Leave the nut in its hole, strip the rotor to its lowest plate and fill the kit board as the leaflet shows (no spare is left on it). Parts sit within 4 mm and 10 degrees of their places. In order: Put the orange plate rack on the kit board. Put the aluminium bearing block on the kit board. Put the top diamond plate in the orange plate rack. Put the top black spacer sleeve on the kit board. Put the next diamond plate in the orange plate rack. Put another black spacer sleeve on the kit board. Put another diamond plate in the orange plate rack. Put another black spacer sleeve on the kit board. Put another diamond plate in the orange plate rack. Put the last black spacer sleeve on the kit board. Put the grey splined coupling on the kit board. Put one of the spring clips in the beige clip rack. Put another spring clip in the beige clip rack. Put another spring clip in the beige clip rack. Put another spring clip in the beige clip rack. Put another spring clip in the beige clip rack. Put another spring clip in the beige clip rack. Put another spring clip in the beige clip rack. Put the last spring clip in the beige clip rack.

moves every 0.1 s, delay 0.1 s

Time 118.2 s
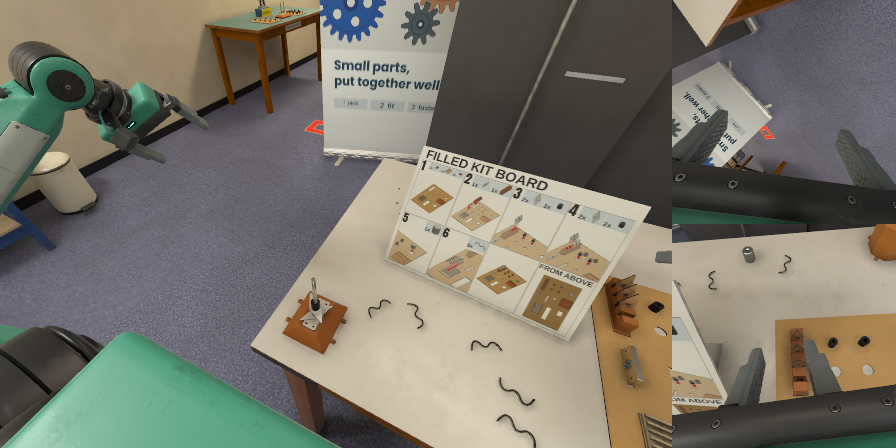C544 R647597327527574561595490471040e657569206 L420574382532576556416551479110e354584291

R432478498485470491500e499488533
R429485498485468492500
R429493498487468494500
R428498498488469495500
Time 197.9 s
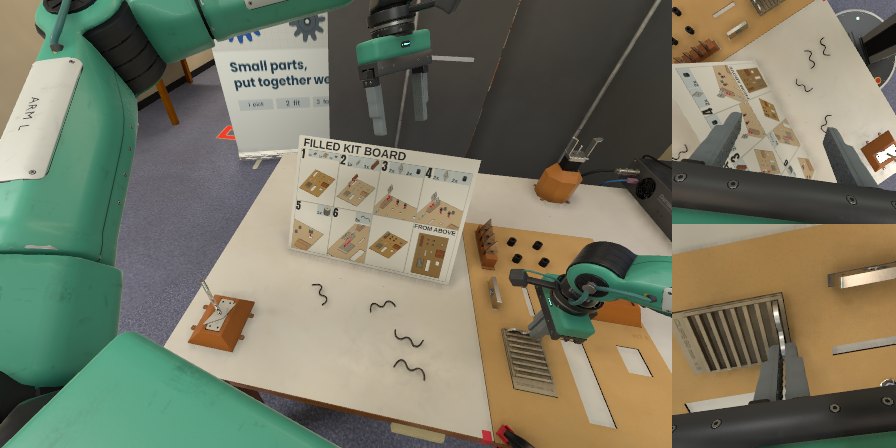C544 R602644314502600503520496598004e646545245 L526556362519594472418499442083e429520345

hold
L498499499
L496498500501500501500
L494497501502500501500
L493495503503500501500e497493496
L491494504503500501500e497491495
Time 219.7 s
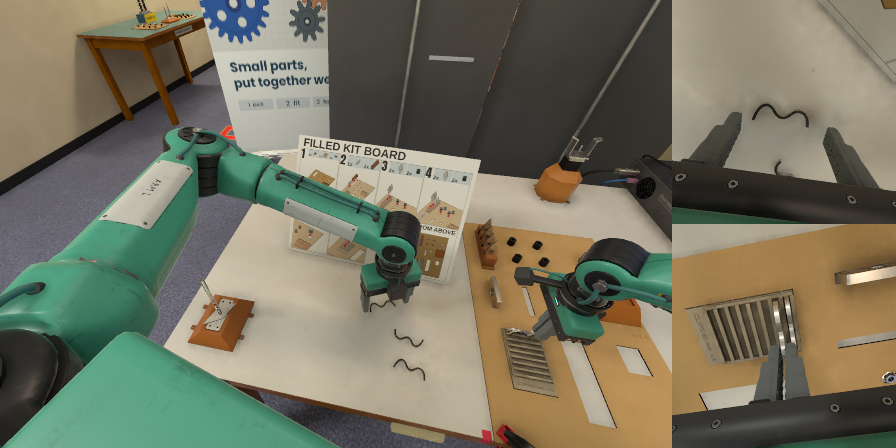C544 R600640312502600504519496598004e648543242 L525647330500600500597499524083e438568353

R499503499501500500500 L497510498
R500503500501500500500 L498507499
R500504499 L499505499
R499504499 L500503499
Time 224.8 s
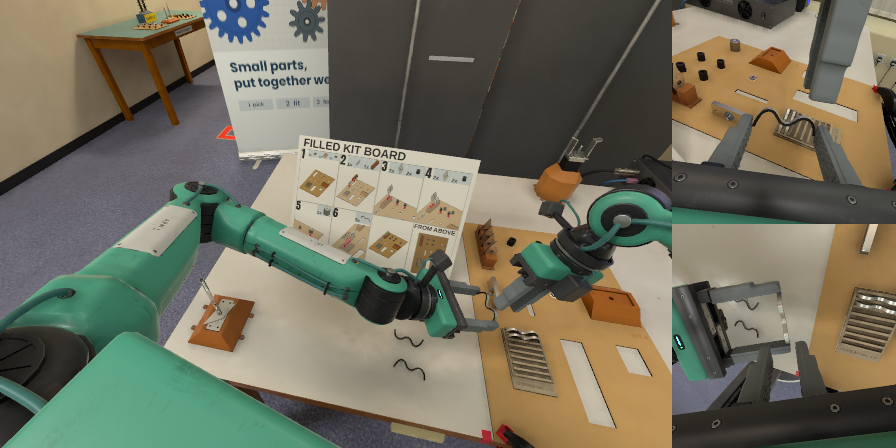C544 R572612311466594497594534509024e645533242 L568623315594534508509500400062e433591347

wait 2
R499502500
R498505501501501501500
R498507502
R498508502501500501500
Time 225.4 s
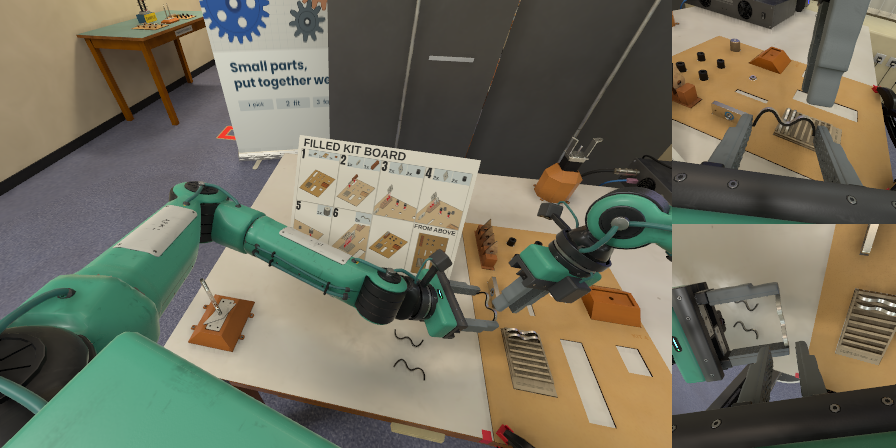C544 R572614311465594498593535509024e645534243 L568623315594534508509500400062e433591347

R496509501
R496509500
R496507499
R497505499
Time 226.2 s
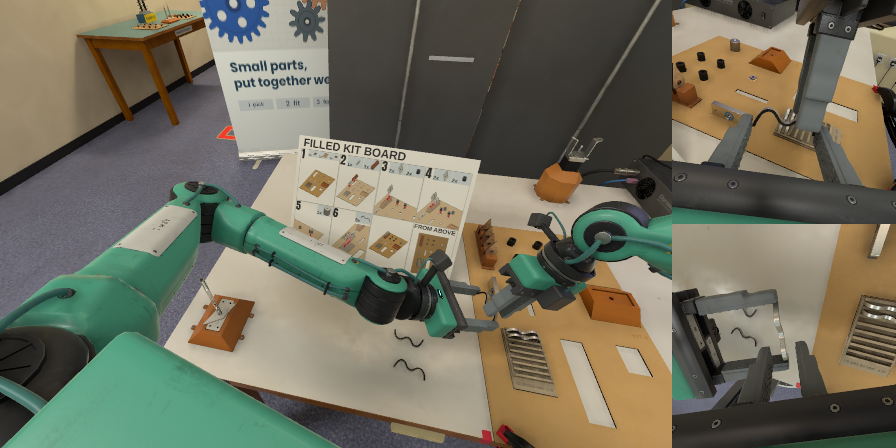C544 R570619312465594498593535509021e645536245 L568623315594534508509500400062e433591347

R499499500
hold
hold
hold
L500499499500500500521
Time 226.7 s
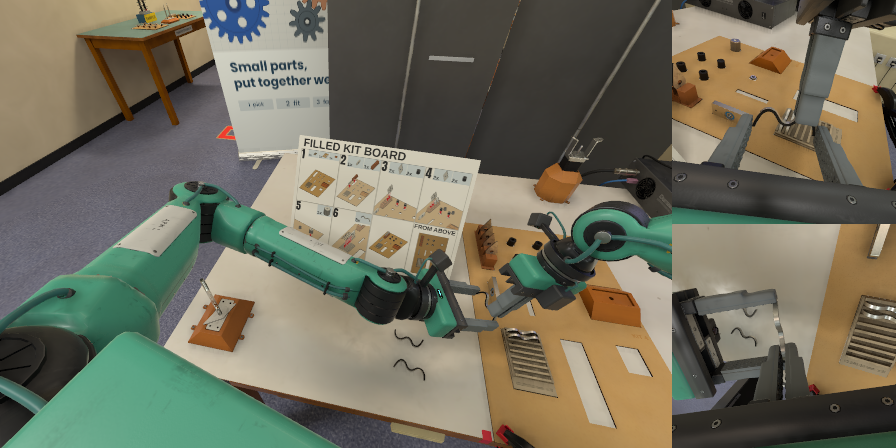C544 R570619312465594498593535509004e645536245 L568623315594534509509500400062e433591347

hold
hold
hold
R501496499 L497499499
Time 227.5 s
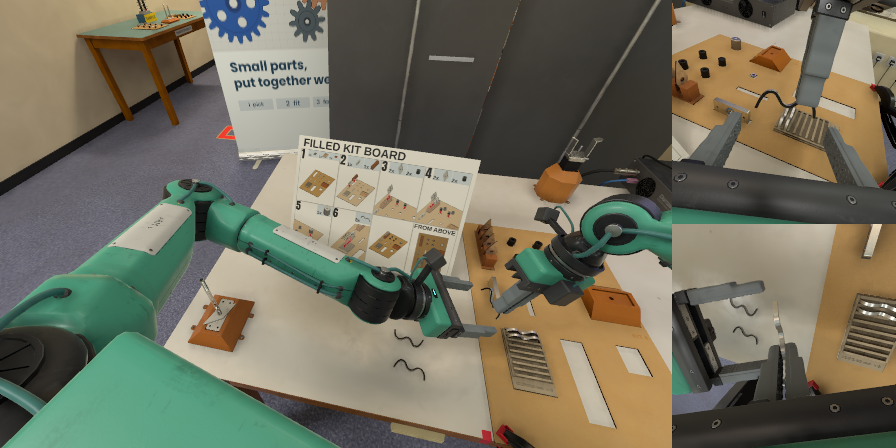C544 R572614312465594499594535506004e646534242 L563621314593536508510498400083e429588348

R511491499492521495500e496482498 L483499493490496510500
R512498498490531493500 L485502492486494515500
R515501498488540491500 L485504489482491520500
R517504498488546490500 L482505486480487523500e522465509
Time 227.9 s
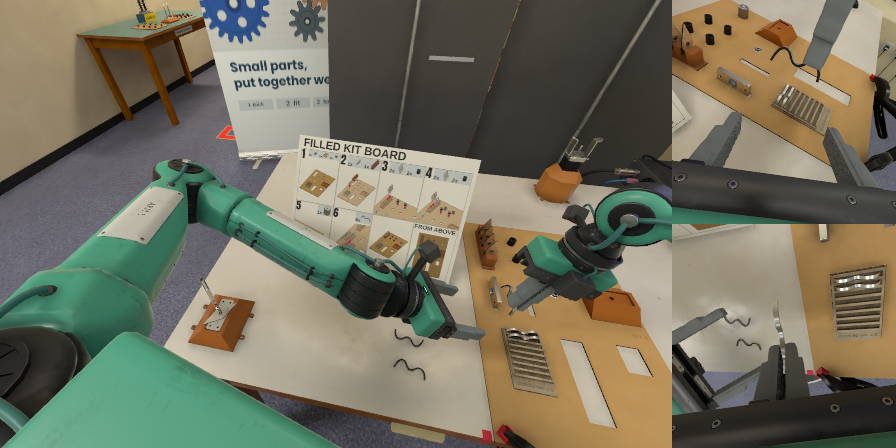C544 R578612311473596499589524462004e644526241 L557622311583555507520482404083e431577351

R517509498489549489500e494490505 L480506485480485525500e524470507
R517516498491551489500e500506505 L479509485481483526500
R517522498492551489500e503515506 L479512486482481526500
R517527498494549490500e503519508 L479516485484480527500
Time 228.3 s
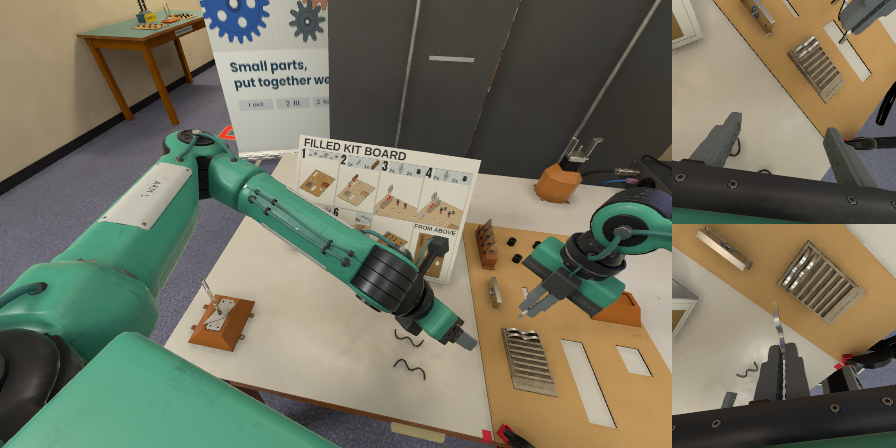C544 R586619311488599500542505409004e643526243 L548626305556583506552470420083e441567353

R516529498496545491500e504522507 L478520485486479527500
R513529498499538492500e503520507 L478521486489478526500
R509530498500529494500 L478522486491478525500
R504527499500518496500e499517511 L481521488494481522500
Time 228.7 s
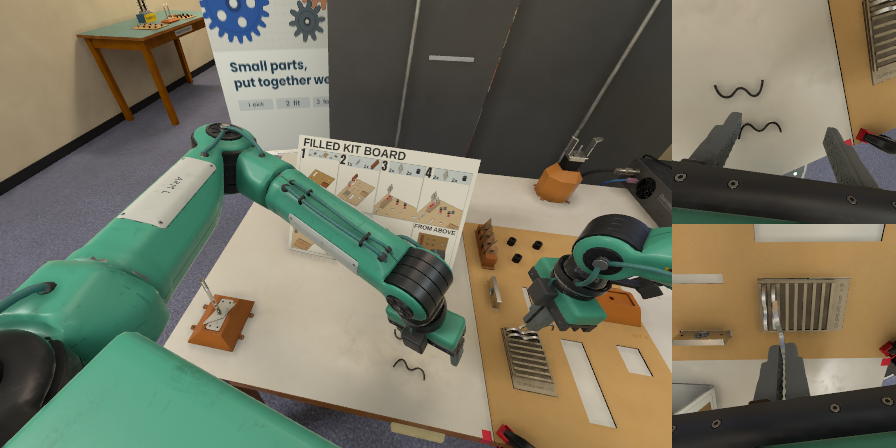C544 R591631310498600500488500401004e644534246 L539635300521598502582484445083e453566353

R501523499500509498500e501522508 L485521491496485517500
R500516500e503521503 L490519494498490512500
R500510499 L494516496499495507500
R499505499 L497511498500498503500
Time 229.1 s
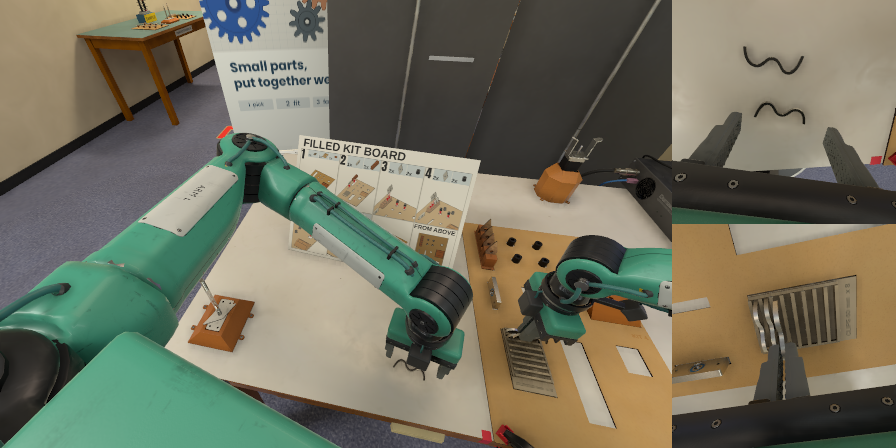C544 R592640310500600500480500402004e644541247 L534643297501600500592499460083e460570351

L498506499
L499503499
hold
hold
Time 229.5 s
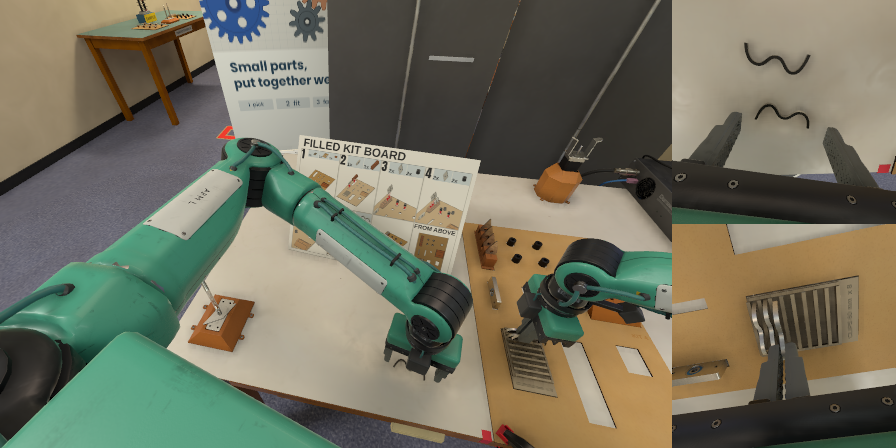C544 R592640310500600500480500402004e645541247 L534645297500600500592500460083e461571351

hold
R499500500 L499501499
R499502500 L498504499
R499504499 L497507498500501500500
R499504499 L497509497500502500500
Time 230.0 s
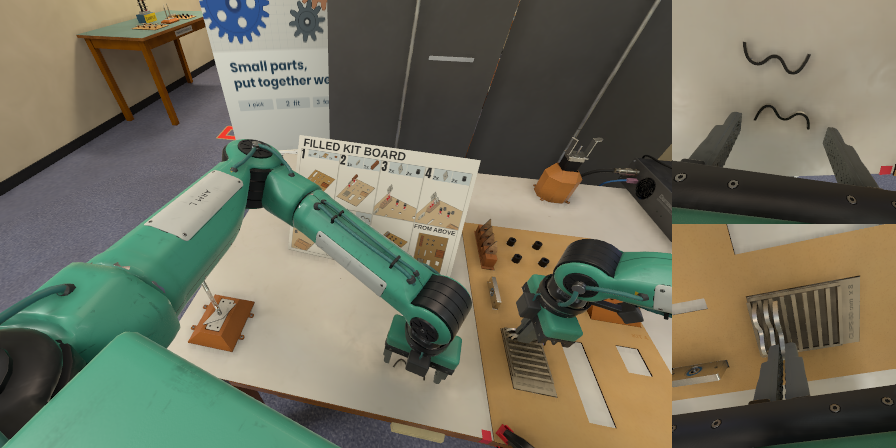C544 R592641310500600500480500402004e644542248 L534647296501600500592499460083e461572351

R498503499 L498510497
R498503500 L499509498
R499504500 L499506499
R500504499 L499504500
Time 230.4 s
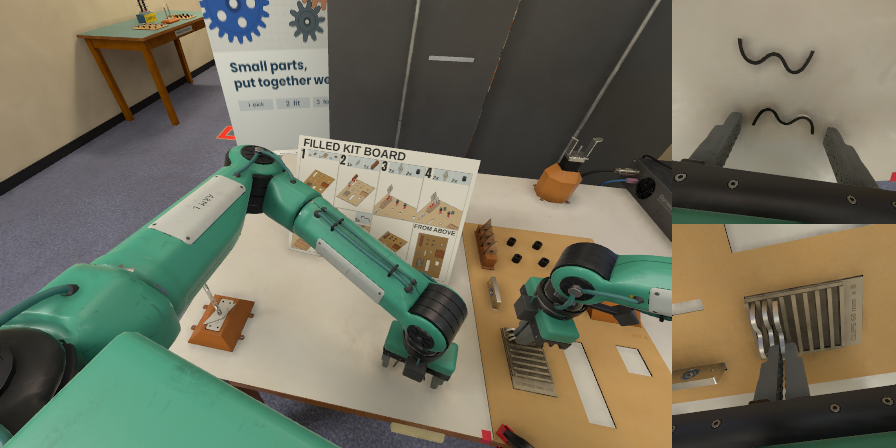C544 R592643311500600500480500402004e644543248 L533651296500600500591500459083e461575351

R499503499
R499501499501500499500
R499500500
hold
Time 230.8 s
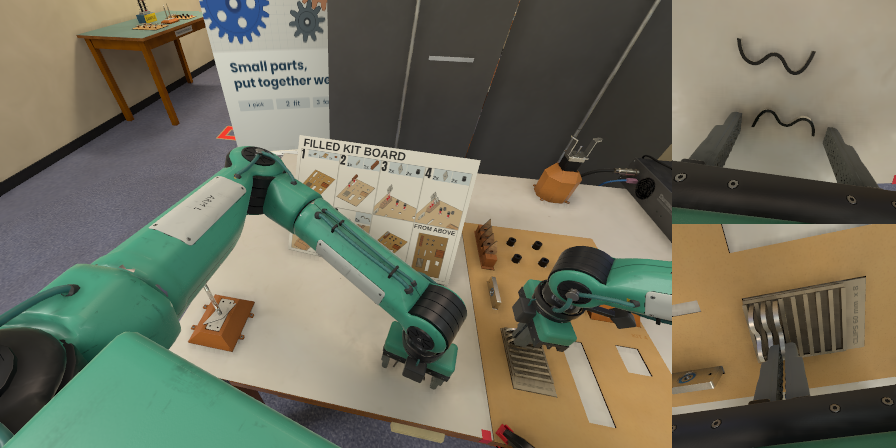C544 R592644310501600501480501402004e644544249 L533651296500600500591500459083e461575351

hold
L499501499500500499476
hold
L500500499
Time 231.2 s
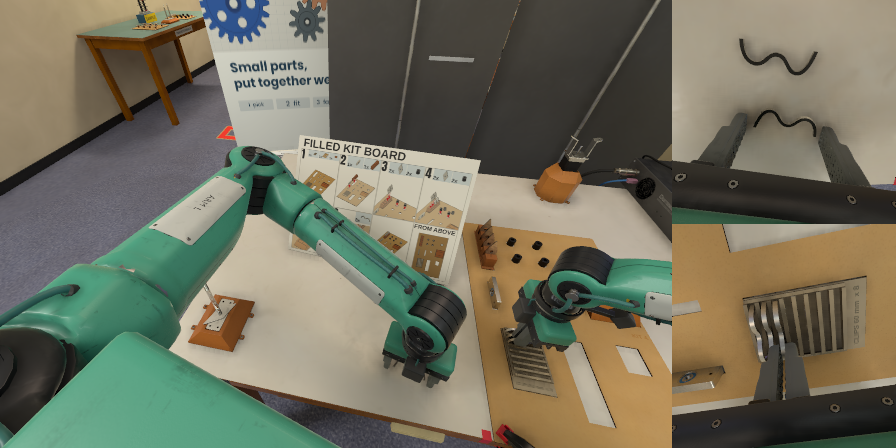C544 R592644310501600501480501402004e645544249 L533651296500600500591500459062e461575351

hold
hold
L500500499500500499496
L500500499500500499505
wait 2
R500499499500500500510 L500496499
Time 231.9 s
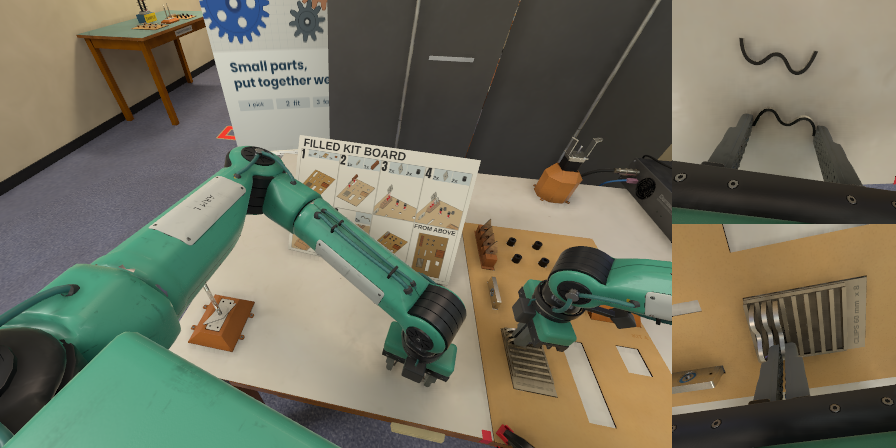C544 R592644310501600501480501402004e644544249 L533651296500600500591500459062e461575351

R500498499500500500505 L501489499500501499500
R499495500 L503478501500503496500
R498490500 L506468503501506493500
R498481499 L512460507502511488500
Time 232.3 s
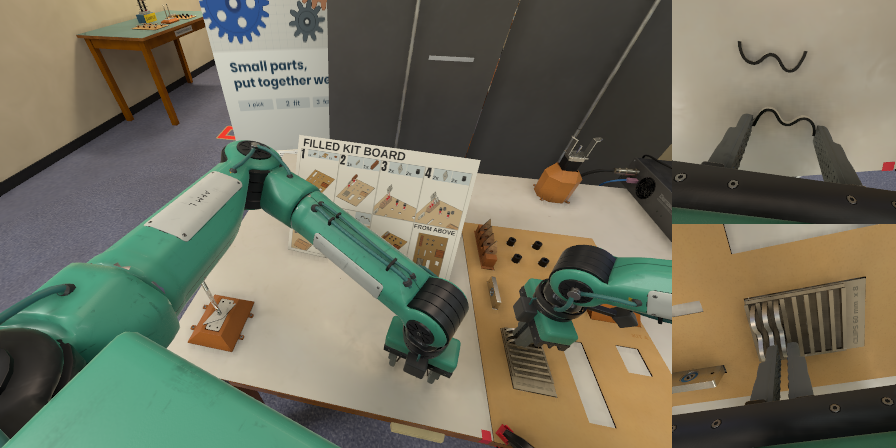C544 R592643311501600501480501402008e644543248 L535643296506600500589495455062e459570352

R498472499500498500500 L519455510504516482500e481474505
R496464499500491502500 L524459512507520476500
R493459500500483503500 L527467514510522473500
R489457500500472505500e501484490 L529478516513523472500
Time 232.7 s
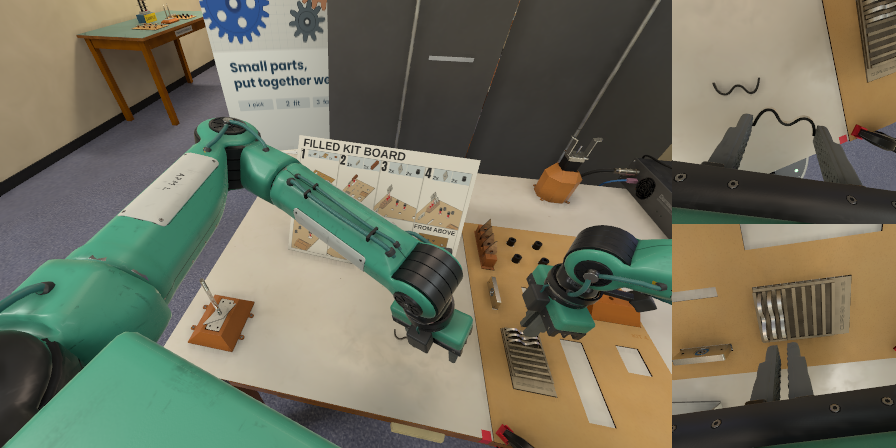C544 R590629310498600501493501400008e645537244 L545627302537593504568476431062e450563353

R485458500501462507516 L530485517515523471500
R482463499503454509500 L529491516518521471500
R481468499504449510500 L528493515520519471500
R480478499506448510500 L527494514521517472500
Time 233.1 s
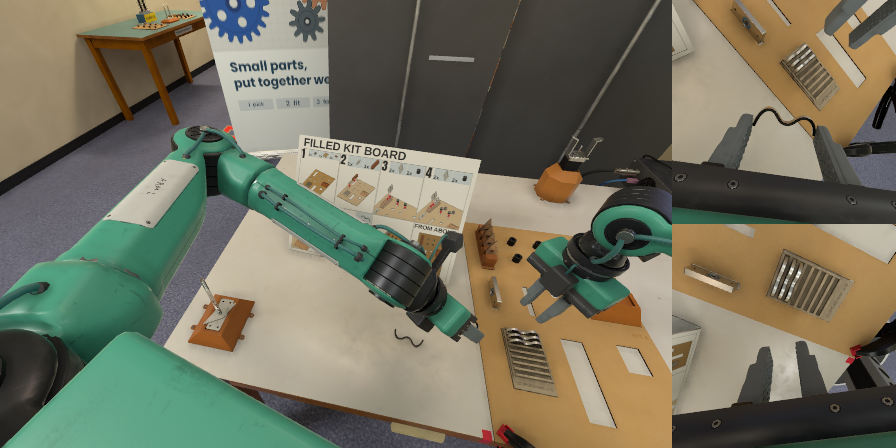C544 R584613310486599499553507416024e647534240 L558622309572569507532475409062e440570353

R480486500508448511500e502511502 L525495514522514473500
R480493500510449511500e502514503 L521497513520510477500
R481497500512452511500e502517503 L515499509516507482500
R484499499511460509500 L509503506510504489500
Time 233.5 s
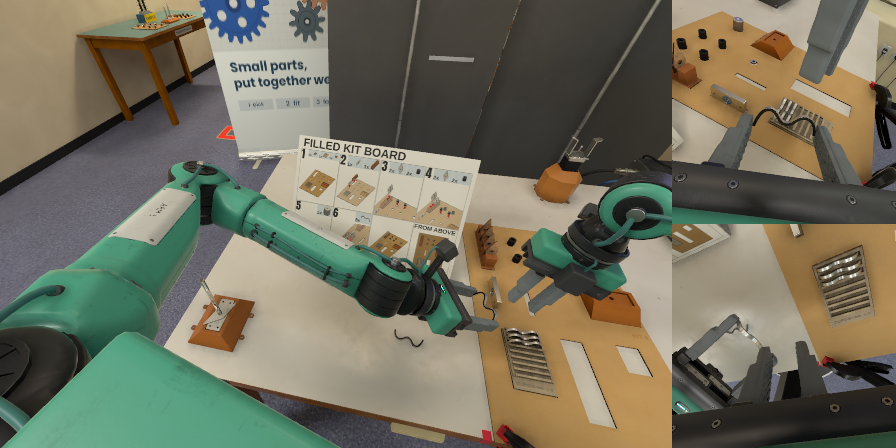C544 R576609311472596497593526474024e648540240 L567620314591540508511495401062e434585349

R488500499509469507500 L505507503505502494500
R492504499506481505500 L502507500502501497500
R495507499504490503500 L500506499
R498507500502496501500 L499503499
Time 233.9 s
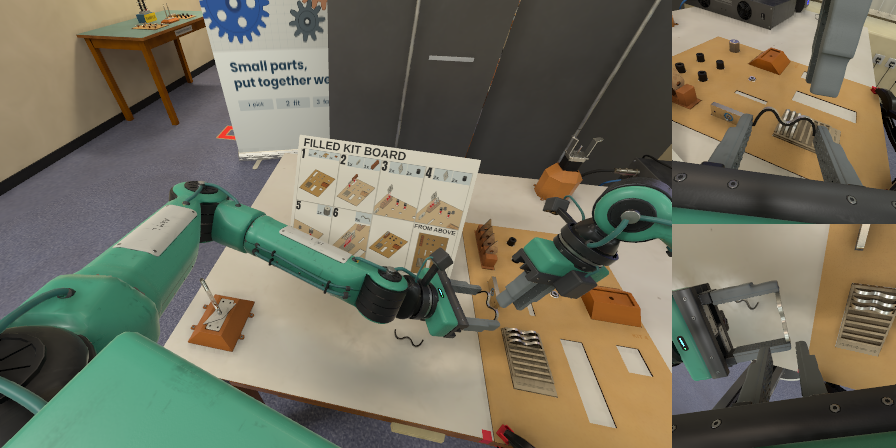C544 R572611311466594497594534508024e648545241 L568623315594534508509500400062e433591347

R499505499
hold
R499500499
hold
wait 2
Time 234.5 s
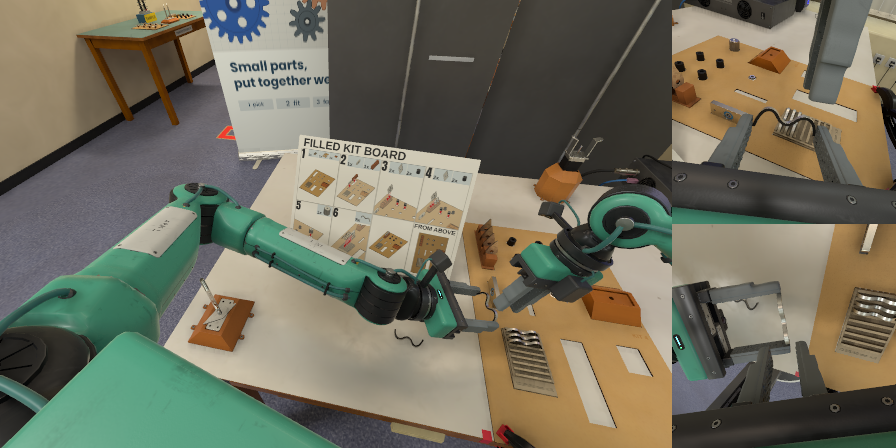C544 R572612311466594497594534509024e648546241 L568623315594534508509500400062e433592347

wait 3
R499502501 L500499499
R499504501501500500500
R498507502502501500500
R498509501
R497510500
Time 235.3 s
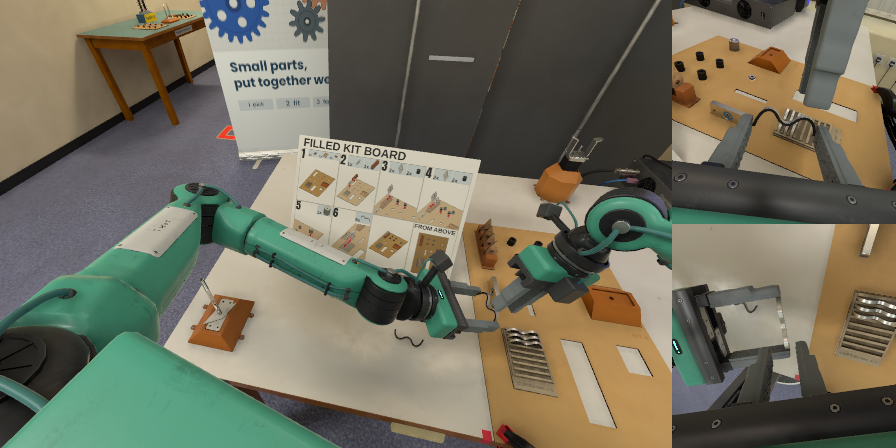C544 R572615312466594499594534509024e648547242 L569623315594534508509499400062e433592347

R496509499
R496506499
R497504499
hold
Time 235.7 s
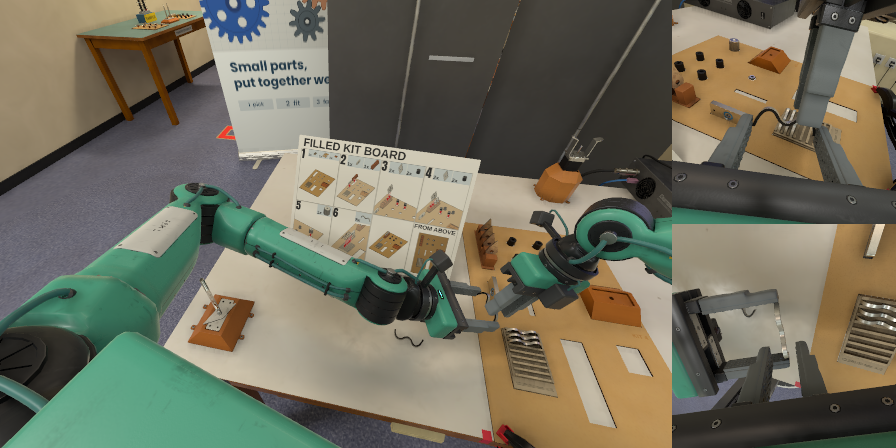C544 R570618312466594499594534509024e648548243 L569623315594534508509499400062e433592347

hold
R499499499500500500476
hold
hold
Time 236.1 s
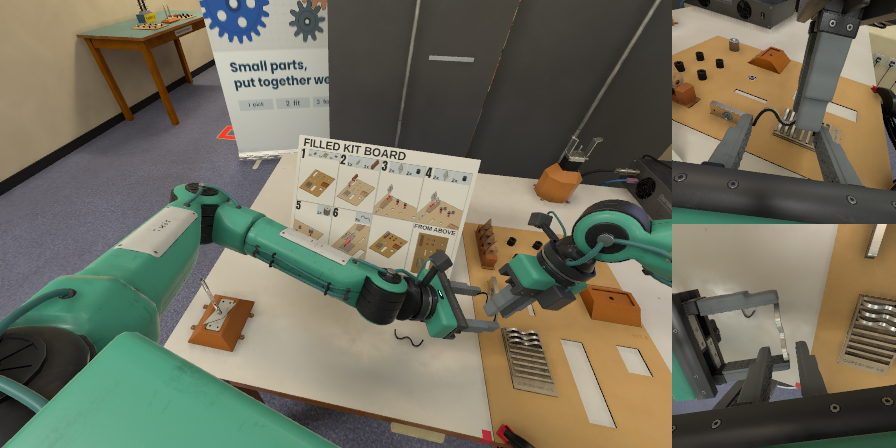C544 R570619312466594499594534509010e648549243 L569623315594534508509499400062e433592347

hold
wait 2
L499499499500500500521
hold
hold
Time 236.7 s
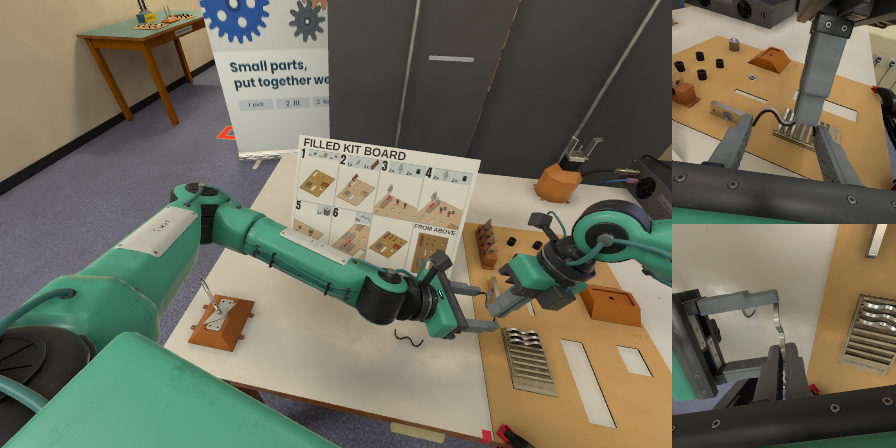C544 R570619311466594499594534509004e648549243 L569623314594534508509499400072e433592347

hold
R501496500 L497499499
R502491500 L492497499
R505486499500502500500 L486495498500500501500
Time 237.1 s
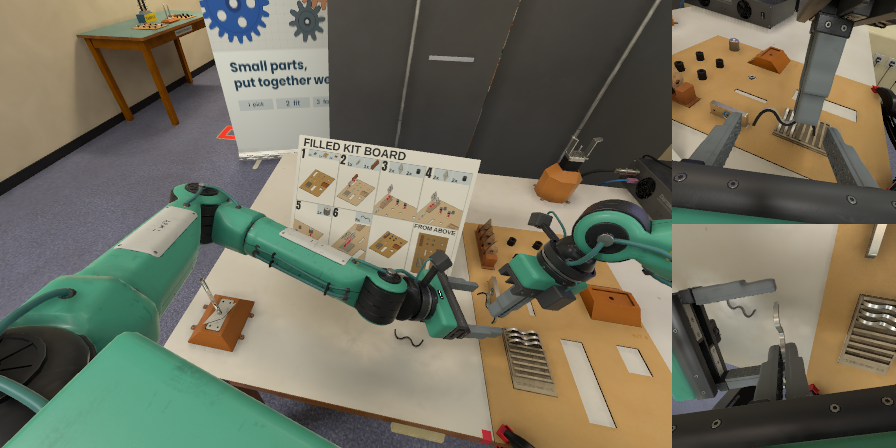C544 R571618312466594499594534509004e648548242 L568623314594534508509499400083e431591347

R507483499499505499500 L481493498498499502500
R509485498496512497500e500486496 L481495498495498506500
R510491498493521495500 L484499499490496510500
R512497497490531493500 L487502500486493515500
